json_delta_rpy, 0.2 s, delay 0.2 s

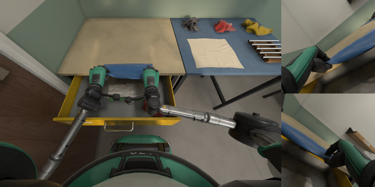R 503 -30 784, 71 1 -71, 71 1 71, 7, tips 16 38 123, 21 58 125, 4 62 125, -13 57 122, -28 59 109. L 509 184 792, 70 0 -71, -71 0 -70, 0, tips 15 -37 125, 21 -52 126, 3 -50 126, -13 -47 122, -28 -49 109. Base. Head 0 50. Camera 163 0 1201, 47 0 -88, 0 -100 0

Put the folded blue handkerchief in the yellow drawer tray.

{"right": {"position": {"x": -0.2, "y": -0.1, "z": 1.7}, "grip": 0.04, "thumb": {"thumb_x": 0.0, "thumb_y": 1.3, "thumb_z": 0.0}, "middle": {"middle_x": 0.0, "middle_y": -1.5, "middle_z": 0.0}, "little": {"little_x": 0.4, "little_y": -1.0, "little_z": 0.0}}, "left": {"position": {"x": -0.3, "y": 0.9, "z": 1.1}}}
